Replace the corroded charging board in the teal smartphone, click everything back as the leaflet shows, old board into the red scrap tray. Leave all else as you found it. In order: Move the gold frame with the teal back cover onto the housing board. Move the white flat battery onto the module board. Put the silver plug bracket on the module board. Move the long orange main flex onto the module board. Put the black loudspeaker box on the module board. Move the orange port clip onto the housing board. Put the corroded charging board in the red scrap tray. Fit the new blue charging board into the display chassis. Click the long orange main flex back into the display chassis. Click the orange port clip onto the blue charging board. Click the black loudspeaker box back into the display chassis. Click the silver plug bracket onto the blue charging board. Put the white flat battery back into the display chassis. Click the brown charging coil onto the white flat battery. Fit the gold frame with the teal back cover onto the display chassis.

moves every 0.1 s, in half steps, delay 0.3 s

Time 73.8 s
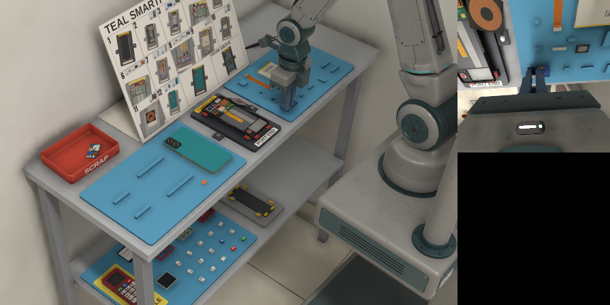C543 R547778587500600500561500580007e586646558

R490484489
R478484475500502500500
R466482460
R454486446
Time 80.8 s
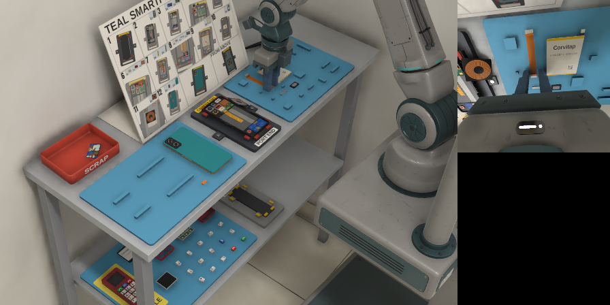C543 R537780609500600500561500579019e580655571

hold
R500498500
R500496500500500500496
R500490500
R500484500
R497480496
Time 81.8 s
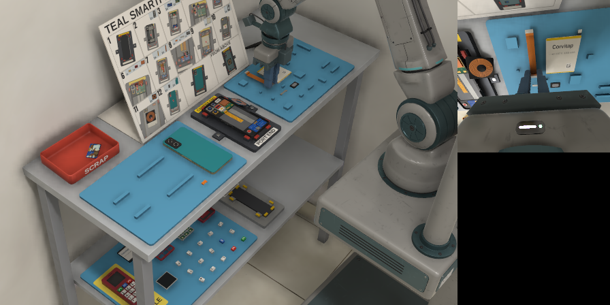C543 R537777609500600500561500579012e581653569

R478480420
R475488411
R475496409
R475502409498502500500
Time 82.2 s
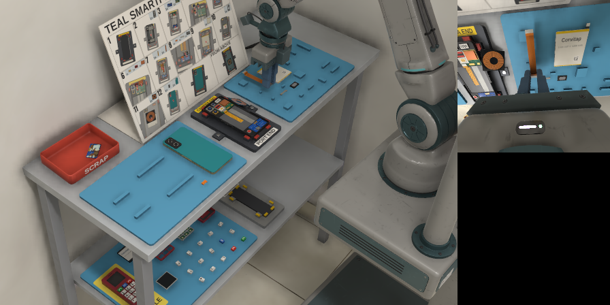C543 R535773599500600500561500579012e582649561

R475508411
R477512423
R483512440
R489510463
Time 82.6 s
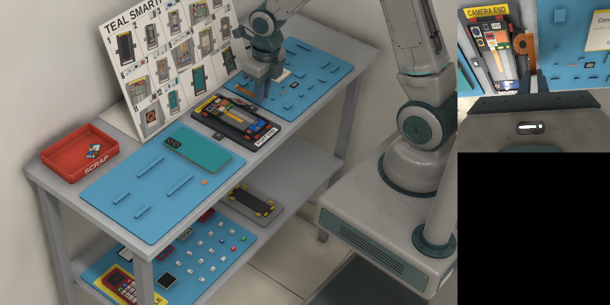C543 R529772581500600500562500579012e580647553

R495508480
R497504492
R499502496
hold
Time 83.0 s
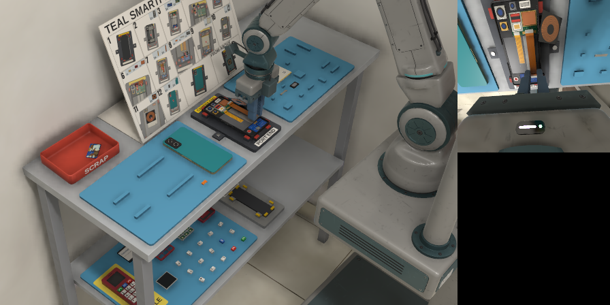C543 R526774570500600499562501579012e577647551

hold
hold
hold
R498504502
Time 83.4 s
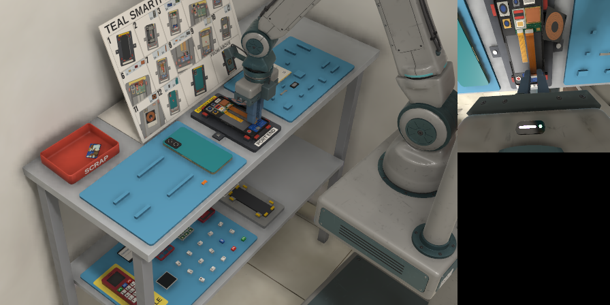C543 R526775570500600499562501579012e577647550

R498510502
R498512502
R500508500502500500490
hold
R502502500500502500510
R500502500500502498506
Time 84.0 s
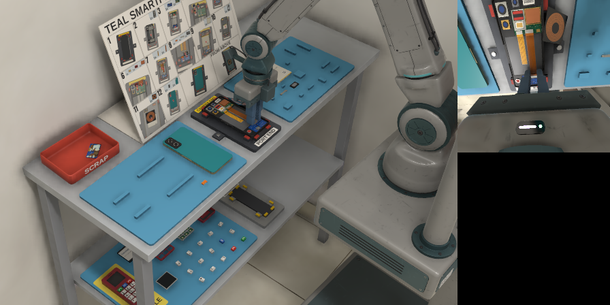C543 R526777570500600499562501579012e576648551

R500500500
R500494500500500500500
R498486502
R491488509
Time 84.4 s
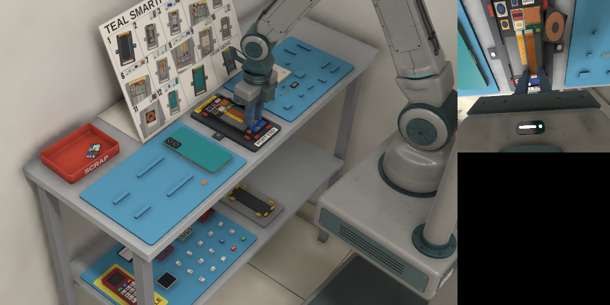C543 R526777570501600500563500578018e575648551

R478494517500498500482
R471502522e485514522
R467504525
R477506520
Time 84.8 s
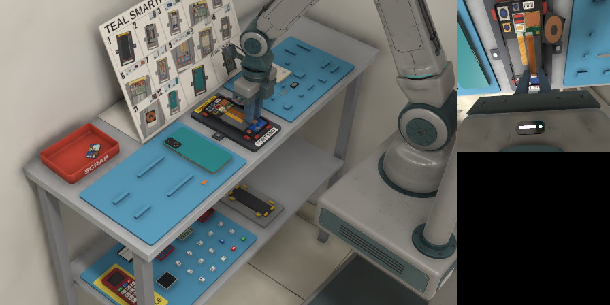C543 R523775572500600500562500579000e576648551

R485506510
hold
R498500500
hold
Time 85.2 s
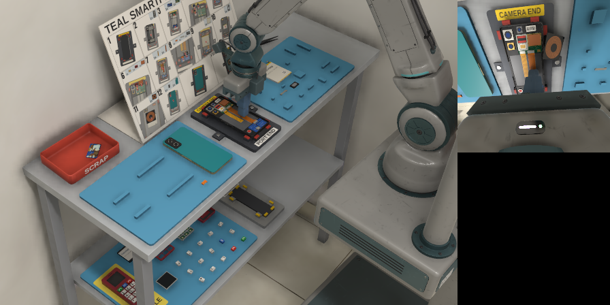C543 R519776575500600500562500579000e573651555

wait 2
R500502500
R500508500
R500512500
R500512500
R500514502
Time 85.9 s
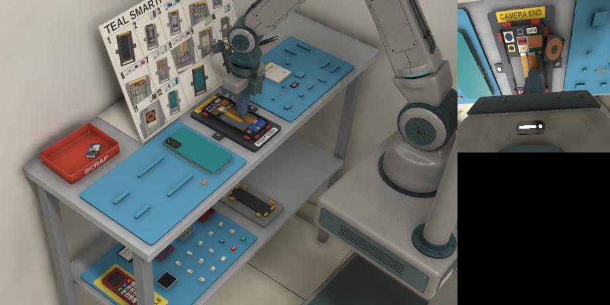C543 R519777575500600500562500579000e572651555

R500516502
R500516500
R500514500
R500508500
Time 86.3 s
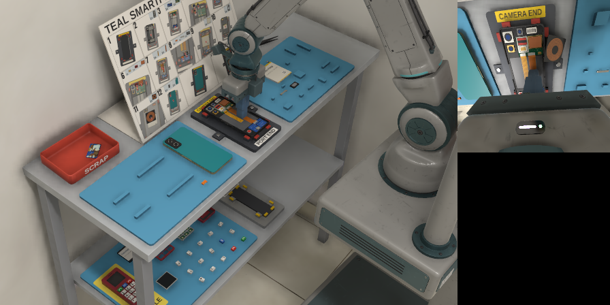C543 R519777575500600500562500579000e572652555

R500504500
R500502500
hold
hold
hold
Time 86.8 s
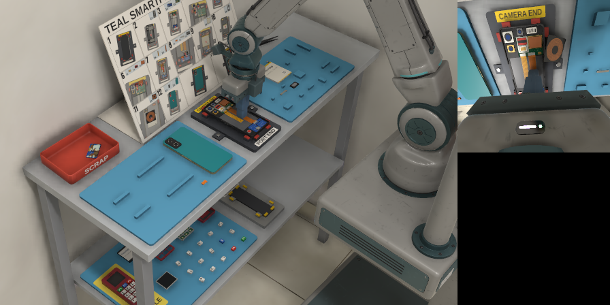C543 R519777575500600500562500579000e572652555

hold
R500490500
R500480500
R497478492
R493486481500500502510
R482492460502500502507
R475492441503500504500
R468490418505500505505
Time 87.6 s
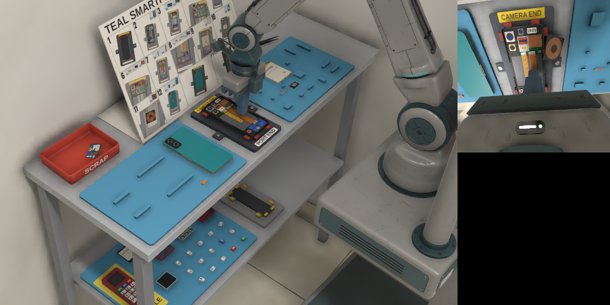C543 R518774574500600500562500579000e574650553

R464490404505500505510
R461494399505500505500
R457498399503500506505
R459502399503500506500
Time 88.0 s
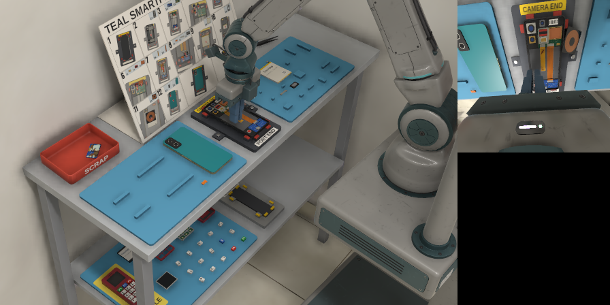C543 R512772559497600503562500579014e572649545

R459506399505500505500
R461514401505500505500
R462520408505500505500
R471524427503500506500
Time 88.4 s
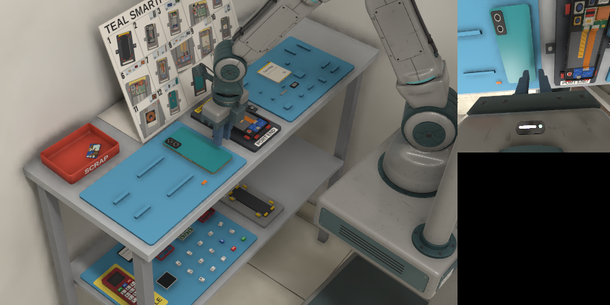C543 R505772541494600505562500579019e567650535

R478522449
R490516473
R496510488500500502500
hold
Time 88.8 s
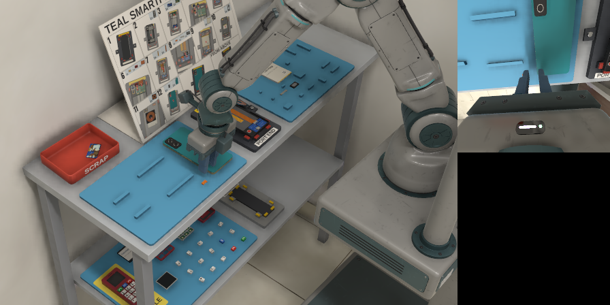C543 R498776524490599508562500578019e561653527

R500502498
hold
hold
hold
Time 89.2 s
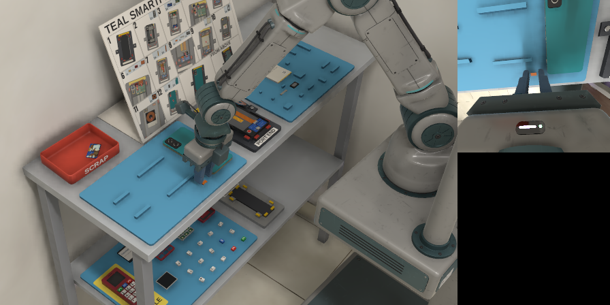C543 R497778521489599508562500578019e560654525

R500508502
R498514502500498500500
R498516502
R498510500
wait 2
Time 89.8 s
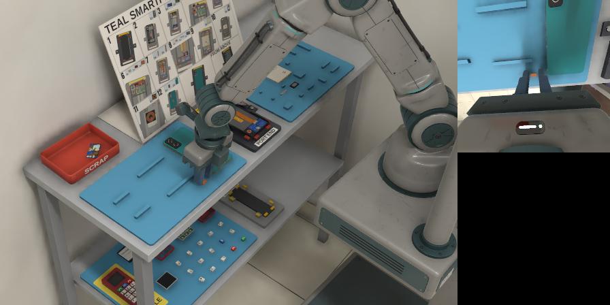C543 R496780522489599508561500579019e559655525

R500500500500500500490
hold
hold
hold
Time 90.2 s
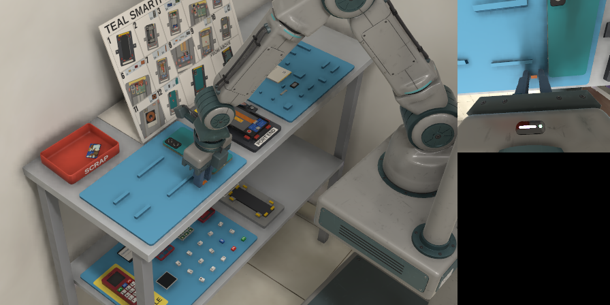C543 R496780522489599508561500579019e558655525

hold
R502496500500500500496
R502492500
R500486500
R500482502
R503480506
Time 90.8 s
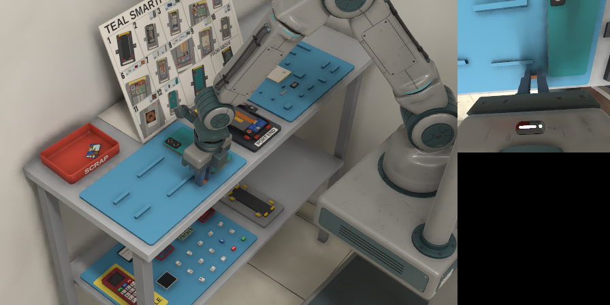C543 R496780522489599508561500579012e559655525

R510482513
R520480527
R531478544
R543478562
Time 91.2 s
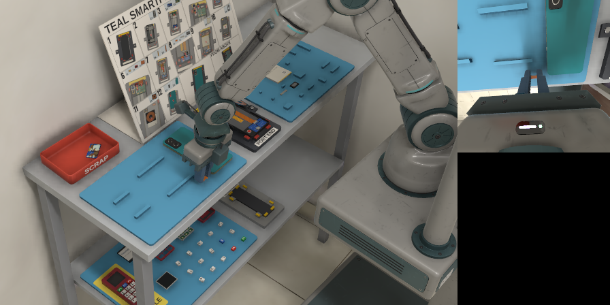C543 R497777522489599508561500579012e561653526

R553482575
R558488580
R558494582
R558500580
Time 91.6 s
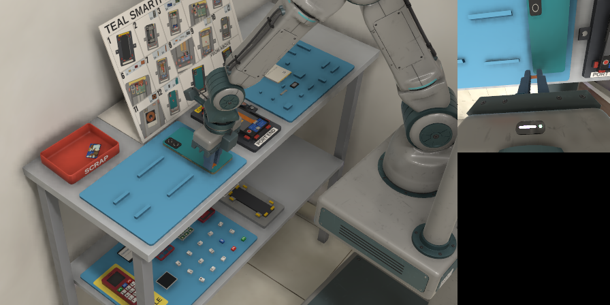C543 R504773532489599508561500579012e569648531

R558504580
R556506579
R553508575
R543508562
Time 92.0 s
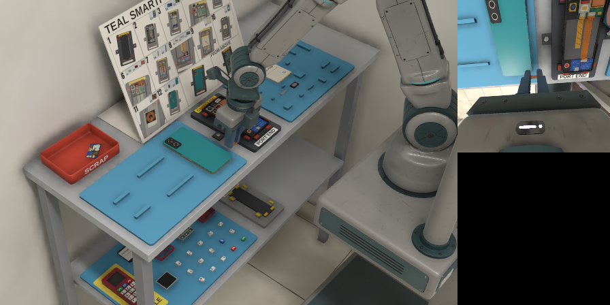C543 R516772548489599508561500579012e577645538

R531508544500500500500
R518506526
R510504513
hold
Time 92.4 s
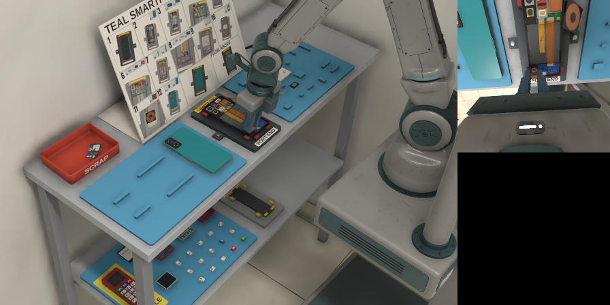C543 R525773562489599508561500579012e581644543

hold
hold
hold
hold
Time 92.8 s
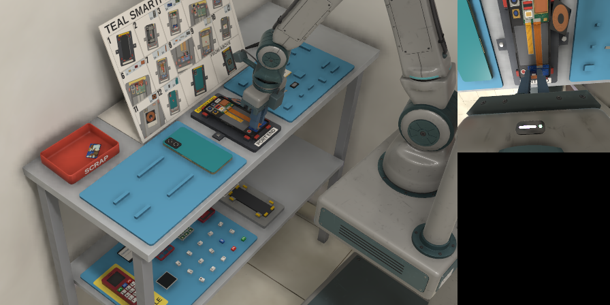C543 R527774564489599508561500579012e581644544

R500506500
R500510500
R500512500
R500508500
R502506500
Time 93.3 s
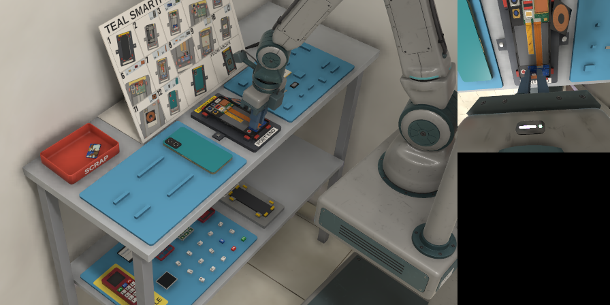C543 R527775564489599508561500579012e581644544

R502502500500502500510
R500500500500502500505
hold
R500496500
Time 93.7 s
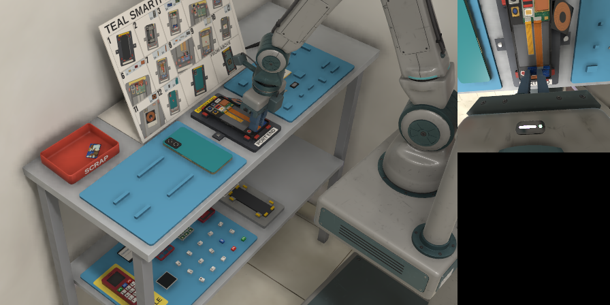C543 R527776564489599508562500579022e580645544

R500490500498500498500
R502492500490500487500
R502496500483500478500
R500500500485500482500
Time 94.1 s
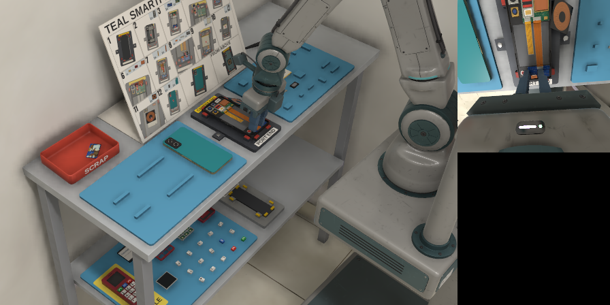C543 R527775564490599508562500579017e580645544

hold
hold
R502500500500498500483
hold
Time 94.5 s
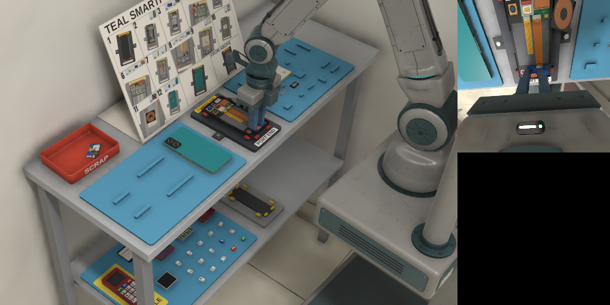C543 R527775564500600499562500578017e578646548

R500500500500500500500
hold
hold
R500502500
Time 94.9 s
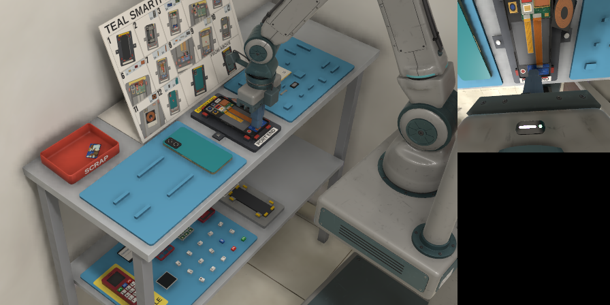C543 R527775564500600499562500579000e578646548

R500506500
R500510500
R500512500
R500514500
R500516500
